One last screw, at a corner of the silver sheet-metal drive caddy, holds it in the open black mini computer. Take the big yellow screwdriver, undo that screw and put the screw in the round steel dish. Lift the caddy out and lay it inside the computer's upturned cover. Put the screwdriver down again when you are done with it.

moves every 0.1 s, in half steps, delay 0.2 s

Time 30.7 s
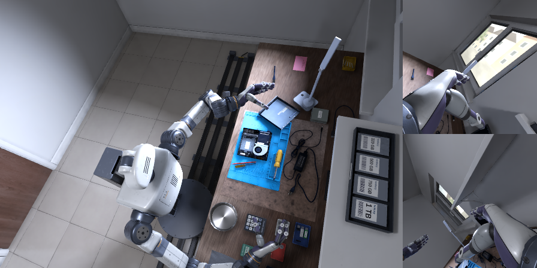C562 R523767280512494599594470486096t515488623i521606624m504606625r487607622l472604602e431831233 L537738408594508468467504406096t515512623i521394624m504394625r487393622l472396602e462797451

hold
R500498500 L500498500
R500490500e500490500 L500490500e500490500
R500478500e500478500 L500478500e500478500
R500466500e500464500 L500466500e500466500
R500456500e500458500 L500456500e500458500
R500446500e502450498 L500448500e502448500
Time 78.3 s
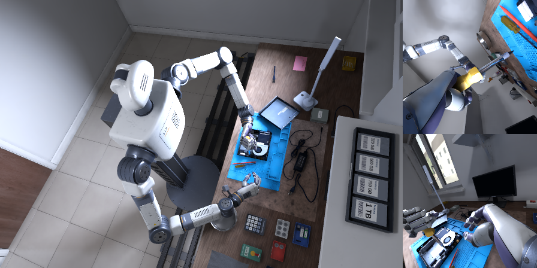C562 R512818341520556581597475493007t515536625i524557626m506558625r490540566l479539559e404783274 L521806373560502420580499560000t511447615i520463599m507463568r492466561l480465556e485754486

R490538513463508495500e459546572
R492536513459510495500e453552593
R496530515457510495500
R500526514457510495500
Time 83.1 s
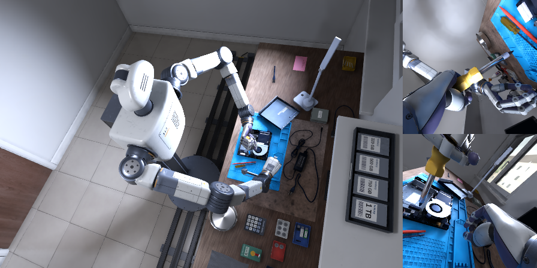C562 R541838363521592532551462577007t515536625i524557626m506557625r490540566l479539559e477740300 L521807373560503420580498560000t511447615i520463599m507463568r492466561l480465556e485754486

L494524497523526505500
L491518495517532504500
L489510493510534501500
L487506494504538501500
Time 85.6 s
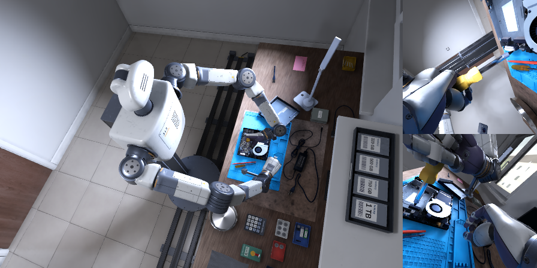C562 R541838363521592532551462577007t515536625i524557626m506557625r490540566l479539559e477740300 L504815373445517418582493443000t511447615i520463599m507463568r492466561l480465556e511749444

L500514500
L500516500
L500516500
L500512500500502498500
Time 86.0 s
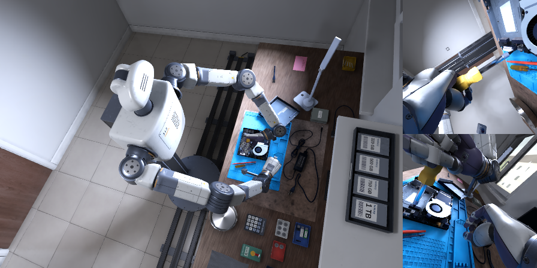C562 R541838363521592532551462577007t515536625i524557626m506557625r490540566l479539559e477740300 L504816372445517418582493443000t511447615i520463599m507463568r492466561l480465556e511751442

L502506500
hold
hold
L500500500
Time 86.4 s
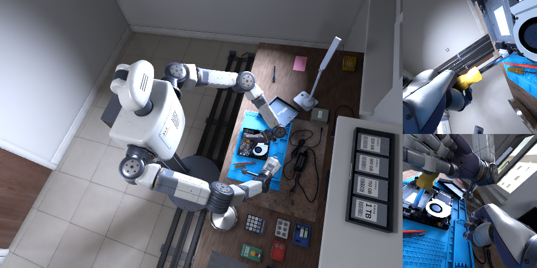C562 R541838363521592532551462577007t515536625i524557626m506557625r490540566l479539559e477740300 L504819372444517419582492443000t511447615i520463599m507463568r492466561l480465556e511752441

hold
L500502500
L500504502
L500506502
L500508502
L500508500
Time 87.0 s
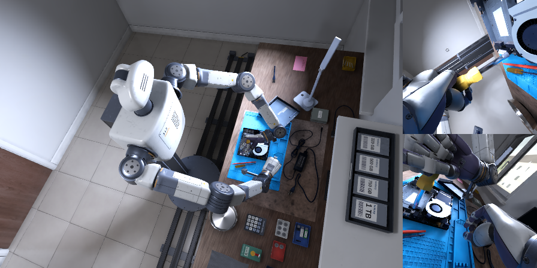C562 R541838363521592532551462577007t515536625i524557626m506557625r490540566l479539559e477740300 L504819373445518419582492443000t511447615i520463599m507463568r492466561l480465556e510752441

L498508500
L498510500
L498512500
L500514502
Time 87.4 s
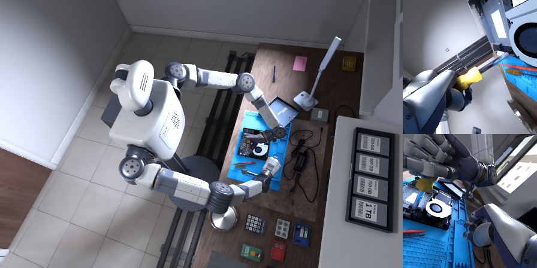C562 R541838363521592532551462577007t515536625i524557626m506557625r490540566l479539559e477740300 L504820373445518419582492443000t511447615i520463599m507463568r492466561l480465556e510753440

hold
hold
hold
Le499504490
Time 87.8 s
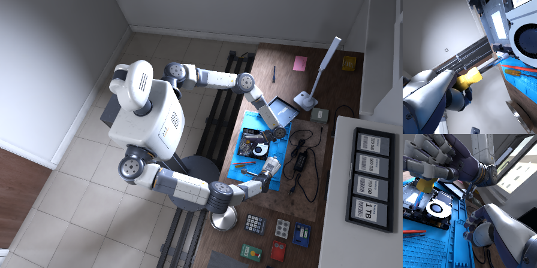C562 R541838363521592532551462577007t515536625i524557626m506557625r490540566l479539559e477740300 L504821372445520419581492443000t511447615i520463599m507463568r492466561l480465556e510753440

Le504496483
Le509488477
Le509486473
Le508484469
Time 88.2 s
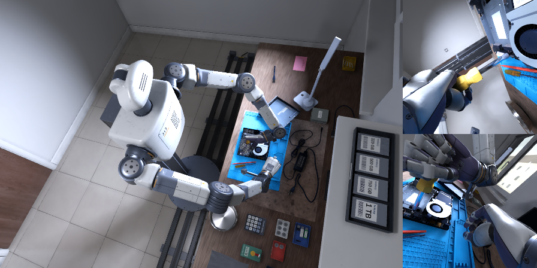C562 R541838363521592532551462577007t515536625i524557626m506557625r490540566l479539559e477740300 L504821372445520419581492443000t511447615i520463599m507463568r492466561l480465556e511751439

Le508486465
Le506488465
Le503492463
Le501494464
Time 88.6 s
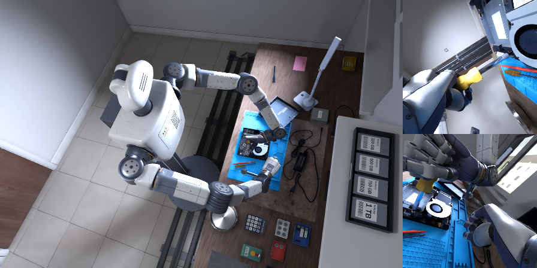C562 R541838363521592532551462577007t515536625i524557626m506557625r490540566l479539559e477740300 L504821372445520419582492443000t511447615i520463599m507463568r492466561l480465556e514746434

Le500496468
L504512501496488502500
L510512499496472502500
L514512498495460505500
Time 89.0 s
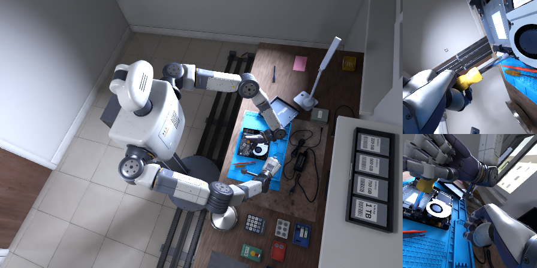C562 R541838363521592532551462577007t515536625i524557626m506557625r490540566l479539559e477740300 L504821372445520419582492443000t511447615i520463599m507463568r492466561l480465556e516741427

L516510498494456503500e497502555
L516512500494454503500e495500557
L516512500494454503500
L516512502494454503500
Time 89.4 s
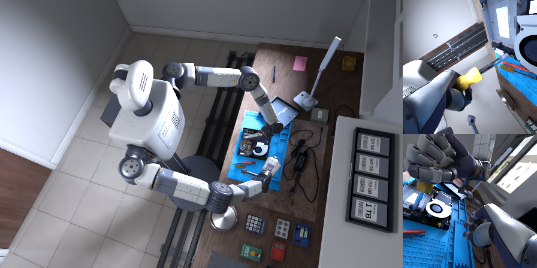C562 R541837363521592532551462577007t515536625i524557626m506557625r490540566l479539559e477740300 L508821371467521408593492465000t511447615i520463599m507463568r492466561l480465556e516739435

L519512504494454501500
L519512506494452501500
L517512508494454501500
L517512508494454501500e477514559
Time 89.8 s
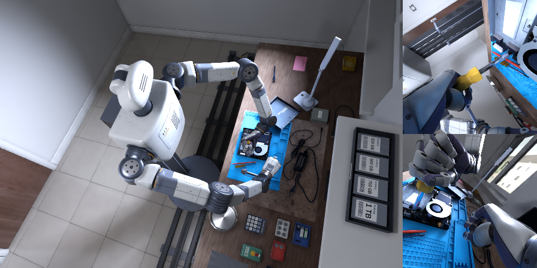C562 R541837363521592532551462577007t515536625i524557626m506557625r490540566l479539559e477740300 L512821370496520402600492494000t511447615i520463599m507463568r492466561l480465556e516737447

L515512508496454501500e477516555
L515510510496454501500
L516508512496456499500
L514506512494456499500
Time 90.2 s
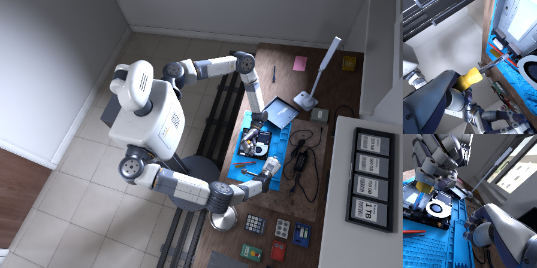C562 R541838363521592532551462577007t515536625i524557626m506557625r490540566l479539559e477740300 L518821371530520407595492529000t511447615i520463599m507463568r492466561l480465556e511737461

L514506512496454499500
L512504515496454499500
L512502515496454499500e454534550
L512502515496456499500
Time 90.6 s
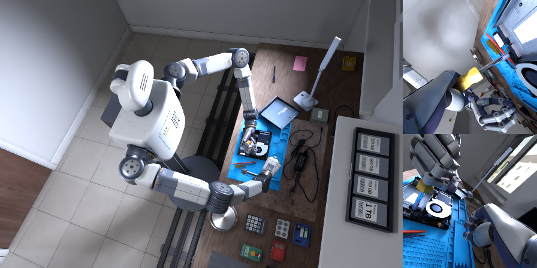C562 R541838363521592532551462577007t515536625i524557626m506557625r490540566l479539559e477740300 L521820373553519417585492553000t511447615i520463599m507463568r492466561l480465556e506740470

L510500515498456500500
L508500515500458500500
L508500515500460500500
L506498515498452498500e452544520
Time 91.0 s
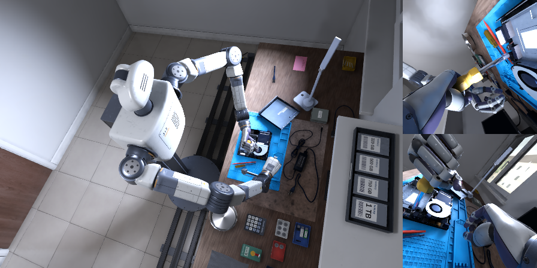C562 R541838363521592532551462577007t515536625i524557626m506557625r490540566l479539559e477740300 L525820377577518439563492577000t511447615i520463599m507463568r492466561l480465556e494748481

L507498521498438498500e451550512
L505500526498430500500e457556497
L505502528500426500500e466558484
L502502528500426500500
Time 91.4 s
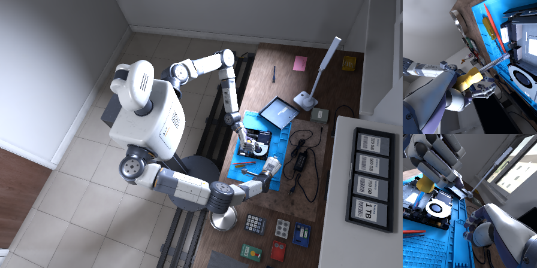C562 R541838363521592532551462577007t515536625i524557626m506557625r490540566l479539559e477740300 L527820381593517466535493593000t511447615i520463599m507463568r492466561l480465556e488755484

L498500529500424500500
L494500529500424502500
L489500528500424500500
L485500524500426500500
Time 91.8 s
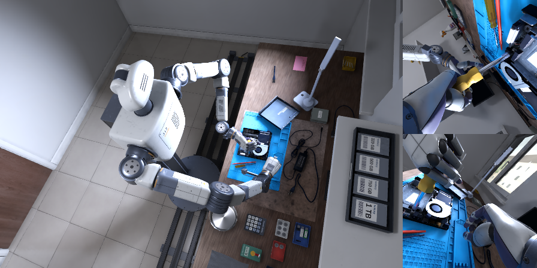C562 R541838363521592532551462577007t515536625i524557626m506557625r490540566l479539559e477740300 L527820389597518514487493599000t511447615i520463599m507463568r492466561l480465556e481767479

L483500522500426500500e472566419
L480500521500426500500e467564411
L480500519502424500500e462560408
L480500515502434500500
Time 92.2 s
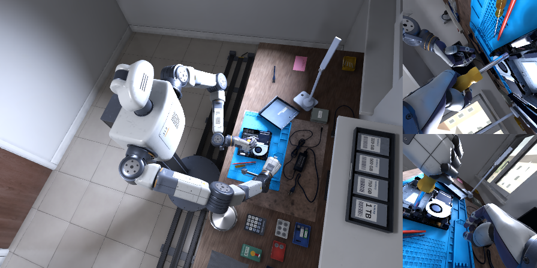C562 R541838363521592532551462577007t515536625i524557626m506557625r490540566l479539559e477740300 L524820395578519559441493580000t511447615i520463599m507463568r492466561l480465556e475780466

L481500508502448500500
L489500505500470498500
L494500503
hold
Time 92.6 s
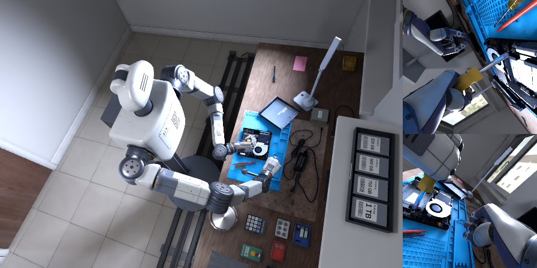C562 R541838363521592532551462577007t515536625i524557626m506557625r490540566l479539559e477740300 L519820399549518585414492550000t511447615i520463599m507463568r492466561l480465556e469789451

L500500500502500500500
hold
hold
L500494500
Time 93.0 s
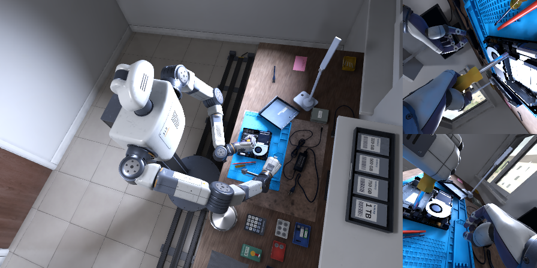C562 R541838363521592532551462577007t515536625i524557626m506557625r490540566l479539559e477740300 L519820399546518587413493548000t511447615i520463599m507463568r492466561l480465556e468790449

L500486500
L500476500500500500500
L500472500
L500480500
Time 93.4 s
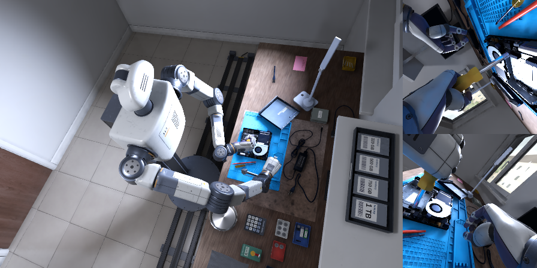C562 R541838363521592532551462577007t515536625i524557626m506557625r490540566l479539559e477740300 L519818399546518587413493548000t511447615i520463599m507463568r492466561l480465556e469790449

hold
hold
hold
L507500495500520500500
L515500490500544500500
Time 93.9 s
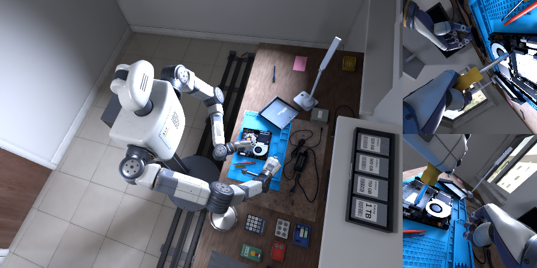C562 R541838363521592532551462577007t515536625i524557626m506557625r490540566l479539559e477740300 L519815399546518587413493548000t511447615i520463599m507463568r492466561l480465556e469790449

L522500485500572500500e530452593
L526500479498592500500e541428614
L525500471498604500500e546406621
L520500465500608500500
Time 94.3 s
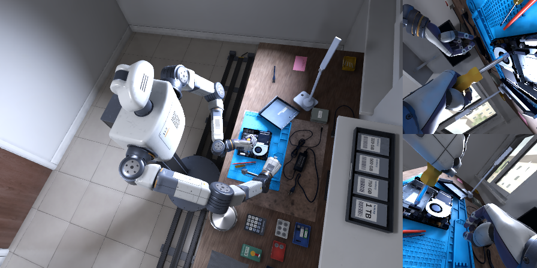C562 R541838363521592532551462577007t515536625i524557626m506557625r490540566l479539559e477740300 L522815397567517572428493569000t511447615i520463599m507463568r492466561l480465556e472785458

L511498460500608500500
L503498461500604502500
L498500468500592502500
L495502474500576502500e532434526
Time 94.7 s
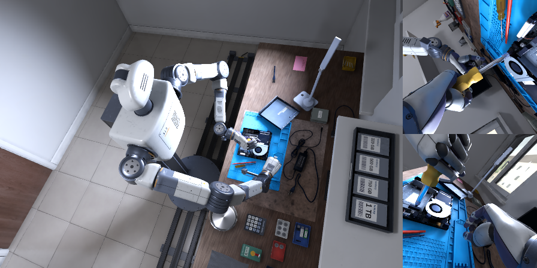C562 R541838363521592532551462577007t515536625i524557626m506557625r490540566l479539559e477740300 L527815388598516512489493599000t511447615i520463599m507463568r492466561l480465556e480767480

L493502477500566502500e539444507
L493500477500564502500e549446492
L492502481502564502500e560444478
L487502479502564500500e572440461
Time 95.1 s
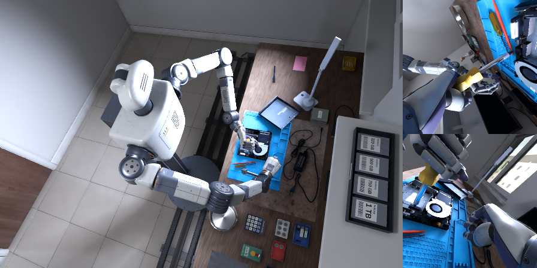C562 R541838363521592532551462577007t515536625i524557626m506557625r490540566l479539559e477740300 L525815379587517454547493588000t511447615i520463599m507463568r492466561l480465556e488751486

L483500478500572500500
L477498477500586500500
L471498479502600500500e571464408
L464500484504608501500e554496402
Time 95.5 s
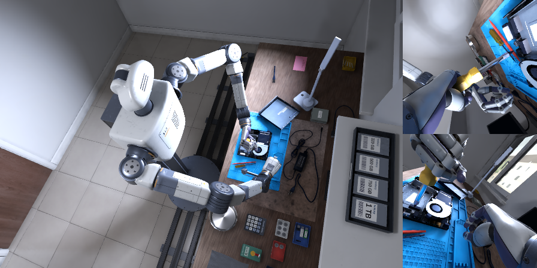C562 R541838363521592532551462577007t515536625i524557626m506557625r490540566l479539559e477740300 L522815375564516425577493564000t511447615i520463599m507463568r492466561l480465556e499743480

L459502493504608501500e543518394
L458502499504610501500e539522376
L462500503502602500500e527528376
L472498504502582500500e515526395
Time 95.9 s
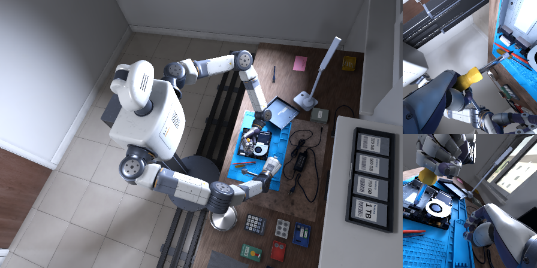C562 R541838363521592532551462577007t515536625i524557626m506557625r490540566l479539559e477740300 L513816371502517401600492501000t511447615i520463599m507463568r492466561l480465556e510740461

L480498504502558502500
L488498503500530502500
hold
hold
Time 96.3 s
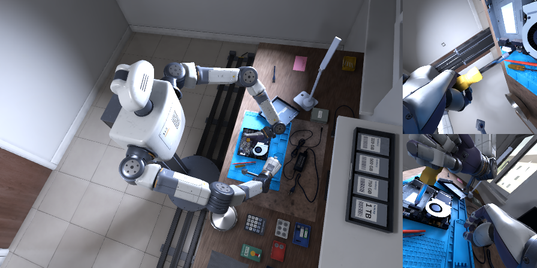C562 R541838363521592532551462577007t515536625i524557626m506557625r490540566l479539559e477740300 L505816373449518416584492447000t511447615i520463599m507463568r492466561l480465556e514744441

hold
hold
hold
L500500498
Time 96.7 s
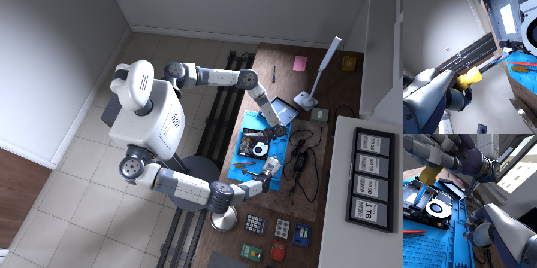C562 R541838363521592532551462577007t515536625i524557626m506557625r490540566l479539559e477740300 L505816373445517418582493443000t511447615i520463599m507463568r492466561l480465556e514745439

L498500498
hold
hold
hold
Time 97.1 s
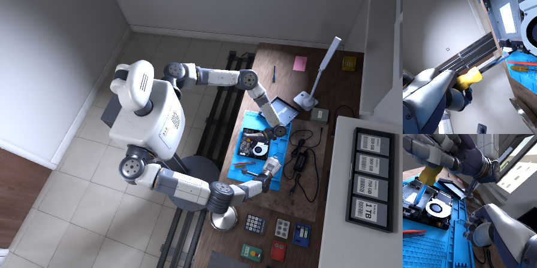C562 R541838363521592532551462577007t515536625i524557626m506557625r490540566l479539559e477740300 L504816373445517418582493443000t511447615i520463599m507463568r492466561l480465556e514745439

L502504502498500498500
L505510505
L503516506498498500500
L502516502
L500512500
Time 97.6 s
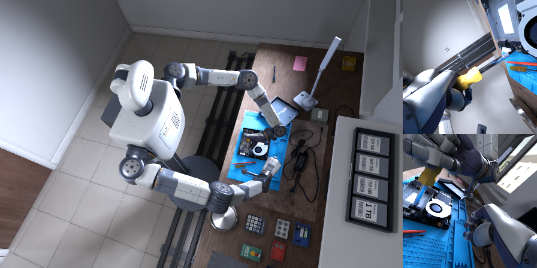C562 R541838363521592532551462577007t515536625i524557626m506557625r490540566l479539559e477740300 L505817373445517418582492443000t511447615i520463599m507463568r492466561l480465556e513746439

L500510498
L500508500
L502508500500498500500
L506504497500484500500
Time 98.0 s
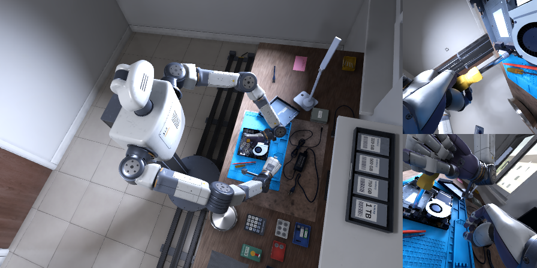C562 R541838363521592532551462577007t515536625i524557626m506557625r490540566l479539559e477740300 L505819373446516418582492444000t511447615i520463599m507463568r492466561l480465556e513748438

L511502495500466500500
L522502495500442500500
L528502495498424500500e479490607
L532502498498416500500
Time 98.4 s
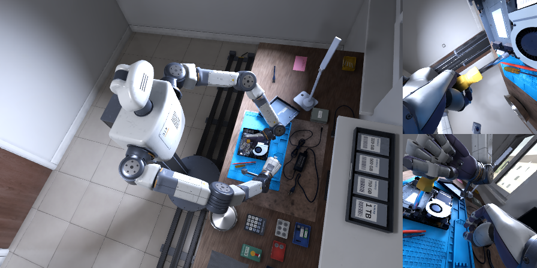C562 R541838363521592532551462577007t515536625i524557626m506557625r490540566l479539559e477740300 L507820372458516411590492457000t511447615i520463599m507463568r492466561l480465556e511748446

L534502502498412500500
L535502508498412500500
L534500512498412500500
L530500516498412498500
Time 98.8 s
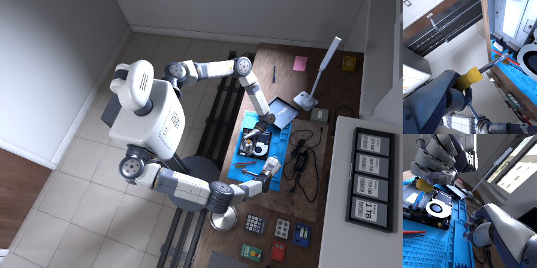C562 R541838363521592532551462577007t515536625i524557626m506557625r490540566l479539559e477740300 L515820371512516402599492511000t511447615i520463599m507463568r492466561l480465556e504747468

L529500521498412498500e411542580
L523502523500420498500e409550562
L519502524500428498500e411554544
L515502522500436498500e409560528
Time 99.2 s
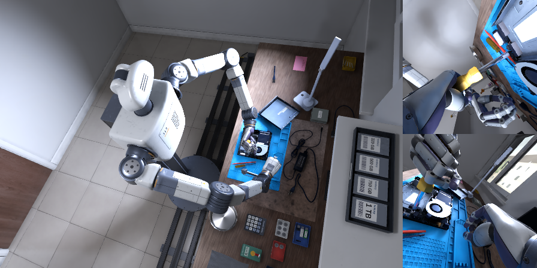C562 R541838363521592532551462577007t515536625i524557626m506557625r490540566l479539559e477740300 L523820375565516425576493564000t511447615i520463599m507463568r492466561l480465556e488754484

L511502521500440498500e407564516
L509500521500444498500e402570502
L507500523500442498500e402570490
L505500528500432498500e410572473
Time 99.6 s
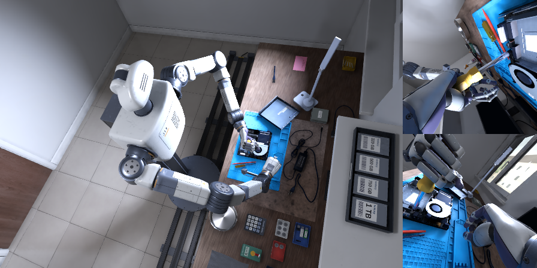C562 R541838363521592532551462577007t515536625i524557626m506557625r490540566l479539559e477740300 L527820380590516459542493590000t511447615i520463599m507463568r492466561l480465556e470766488

L504500532502422498500e426570455
L498502534504414499500
L494502533504412499500
L488502532502412500500e464568406
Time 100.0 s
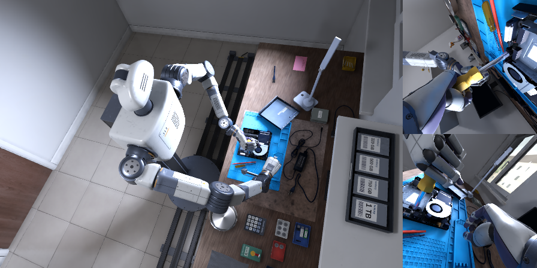C562 R541838363521592532551462577007t515536625i524557626m506557625r490540566l479539559e477740300 L528820386599516497504494600000t511447615i520463599m507463568r492466561l480465556e457777484

L484502530502414500500e504552403
L481502527504414498500e525542396
L479502523504416498500e518538389
L478502517504430499500e504530403
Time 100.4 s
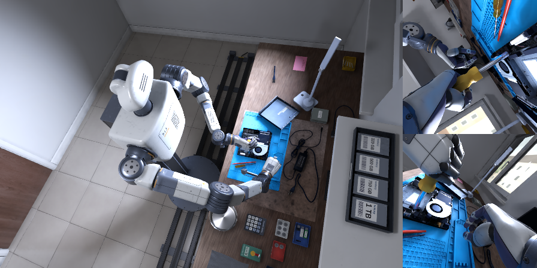C562 R541838363521592532551462577007t515536625i524557626m506557625r490540566l479539559e477740300 L524820396579518559442493581000t511447615i520463599m507463568r492466561l480465556e451791461

L483502512504450499500e497520426
L491502507504472499500
Lt506479487m498496495r497496497l498497498
Lm497497494r496495498l497497499
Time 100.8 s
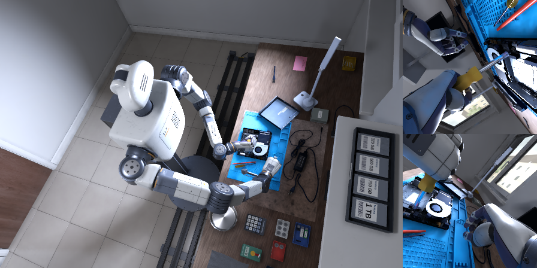C562 R541838363521592532551462577007t515536625i524557626m506557625r490540566l479539559e477740300 L519820399547518586413492549000t511447615i520463599m507463568r492466561l480465556e451796446

Lm496497493r495495499l497496500
Lm497498491r497496497l497497498
Lm499499490r499496495l499497496
L501500504m501499489r501497493l501497494
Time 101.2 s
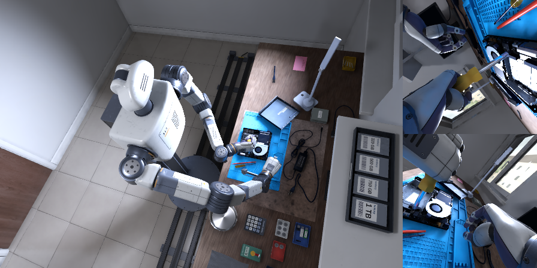C562 R541838363521592532551462577007t515536625i524557626m506557625r490540566l479539559e477740300 L519820400545518588412492546000t510446614i520464598m504462568r489465563l478464558e451796445

L502494504e513496508
L502486504e530490514
L508484501504514499500t504479487m501497495r501496496l502498498e536484532
L514486496502534498500m502497494r502496496l503496496e529478557
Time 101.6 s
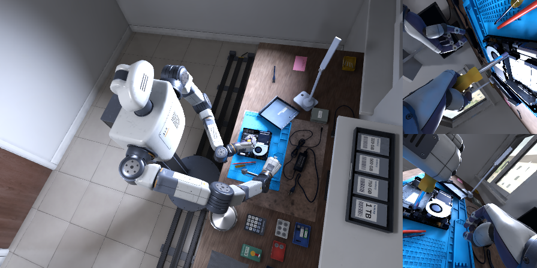C562 R541838363521592532551462577007t515536625i524557626m506557625r490540566l479539559e477740300 L519820400545517588412492546000t510446615i520464598m505462568r489466562l477464556e452796446

L521494487500560498500m502497493r503495496e528466591
L526496479500586500500m503498491r503496495l503495495
L527498472500602500500m502499489
L522498467500606500500r501497494l502496494
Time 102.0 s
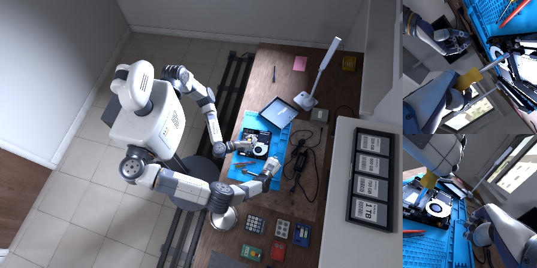C562 R541838363521592532551462577007t515536625i524557626m506557625r490540566l479539559e477740300 L523818397567516572428492569000t510446614i520464598m506462568r491465562l479464557e460789462

L515500462498608500500
L509498459498608500500
L501500464500600502500e556406563
L496502470502584502500e563418534
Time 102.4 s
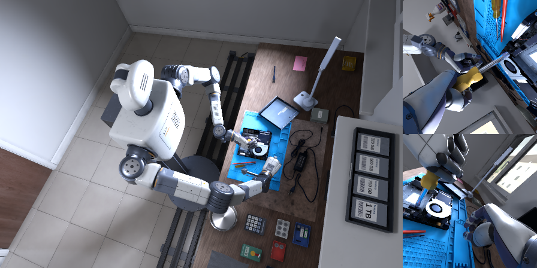C562 R541838363521592532551462577007t515536625i524557626m506557625r490540566l479539559e477740300 L528817388598515511490493599000t510446614i520464598m506462568r492466562l479464556e470771483

L495502476502572502500e574424509
L493502477500566502500e580428492
L491502479500566502500e582430478
L487502479500566502500e582436463
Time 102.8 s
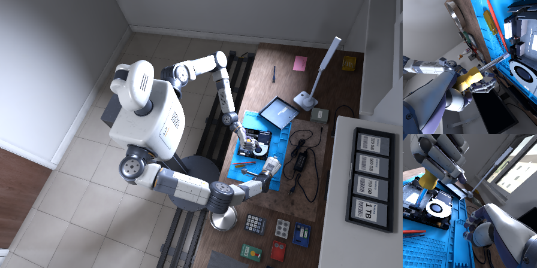C562 R541838363521592532551462577007t515536625i524557626m506557625r490540566l479539559e477740300 L526817380590515458543492590000t510446614i520464598m506462568r492466562l479464556e483756487

L485500480502572500500e588434447
L477500477502586500500e591440424
L471500477502598500500
L464502484504608501500e575476388
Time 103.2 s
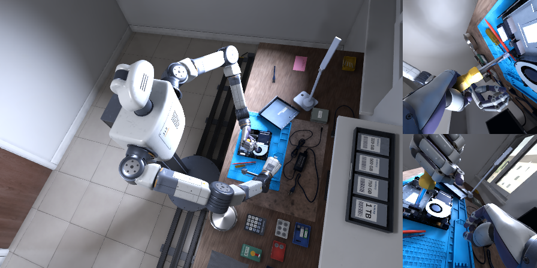C562 R541838363521592532551462577007t515536625i524557626m506557625r490540566l479539559e477740300 L523818375567514427574492567000t510446614i520464598m506462568r492466562l479464556e495747481

L463502491504610501500e554502384
L460502499504610501500e539520378
L462502503504604499500
L469500506502586500500e516524389
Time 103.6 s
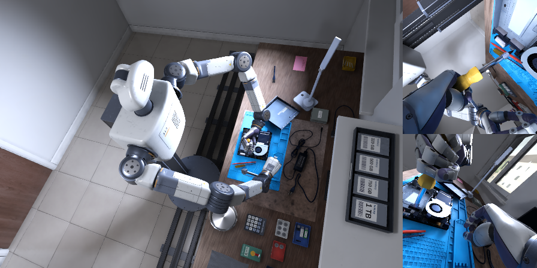C562 R541838363521592532551462577007t515536625i524557626m506557625r490540566l479539559e477740300 L513818371497515401600491495000t510446614i520464598m506462568r492466562l479464556e511743456

L478500505502562500500e506520417
L488500503502534500500e500514454
hold
hold
